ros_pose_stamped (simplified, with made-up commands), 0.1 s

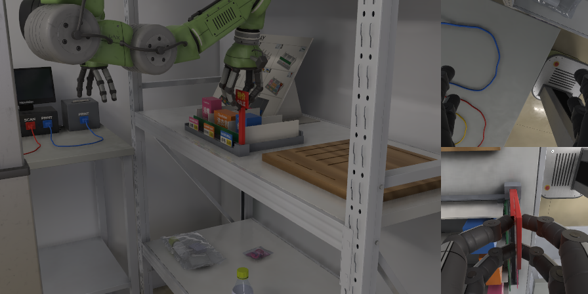R 445 -66 130, -4 16 -99, -100 -2 4, 5, tips 18 -8 145, 18 13 146, -18 6 145, -18 -3 145. L 238 525 81, 0 0 -100, 32 -95 0, 126, tips 18 74 147, 18 -74 147, -18 -74 147, -18 74 147. Base. Camera -166 -1137 359, 45 85 -27, 89 -46 -1
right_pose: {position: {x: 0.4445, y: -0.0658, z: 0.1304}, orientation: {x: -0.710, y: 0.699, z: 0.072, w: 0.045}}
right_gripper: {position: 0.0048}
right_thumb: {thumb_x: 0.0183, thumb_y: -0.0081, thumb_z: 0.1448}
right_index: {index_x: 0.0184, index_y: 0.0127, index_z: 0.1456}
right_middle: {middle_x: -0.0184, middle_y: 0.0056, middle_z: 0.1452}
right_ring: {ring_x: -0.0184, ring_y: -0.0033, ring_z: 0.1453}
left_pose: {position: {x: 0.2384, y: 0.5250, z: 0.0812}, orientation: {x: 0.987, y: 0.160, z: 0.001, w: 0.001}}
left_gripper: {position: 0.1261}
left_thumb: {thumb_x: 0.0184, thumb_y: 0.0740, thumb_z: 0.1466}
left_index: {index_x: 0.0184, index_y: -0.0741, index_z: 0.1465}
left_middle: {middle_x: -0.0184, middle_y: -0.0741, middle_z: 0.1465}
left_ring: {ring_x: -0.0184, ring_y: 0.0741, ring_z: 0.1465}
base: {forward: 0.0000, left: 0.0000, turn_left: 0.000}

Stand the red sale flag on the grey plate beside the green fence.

right_pose: {position: {x: 0.4453, y: -0.0658, z: 0.1259}, orientation: {x: -0.710, y: 0.699, z: 0.072, w: 0.045}}
right_gripper: {position: 0.0000}
right_thumb: {thumb_x: 0.0183, thumb_y: 0.0218, thumb_z: 0.1249}
right_index: {index_x: 0.0184, index_y: -0.0309, index_z: 0.1130}
right_middle: {middle_x: -0.0184, middle_y: -0.0364, middle_z: 0.1111}
right_ring: {ring_x: -0.0184, ring_y: 0.0387, ring_z: 0.1091}
left_pose: {position: {x: 0.2384, y: 0.5248, z: 0.0813}, orientation: {x: 0.987, y: 0.160, z: 0.001, w: 0.002}}
